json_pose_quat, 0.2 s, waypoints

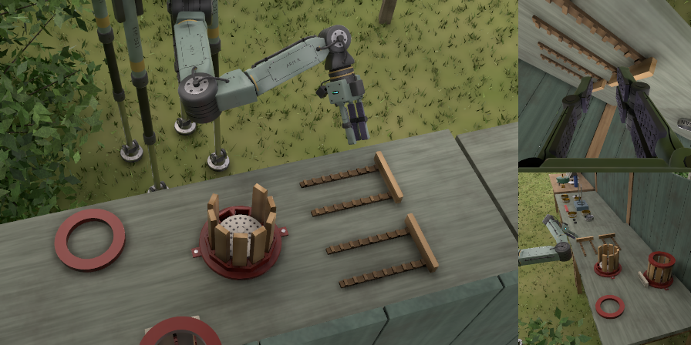R 786 132 909, 72 -18 -67, -12 92 -37, 30. Base. Camera 1361 -658 2058, -44 37 -82, 59 81 5
{"arm": {"position": [0.786, 0.132, 0.909], "rotation": [0.376, -0.127, 0.905, -0.150], "gripper": 0.030}, "base": [0.000, 0.000, 0.000]}

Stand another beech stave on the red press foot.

{"arm": {"position": [0.812, 0.170, 0.890], "rotation": [0.388, 0.054, 0.915, -0.097]}}
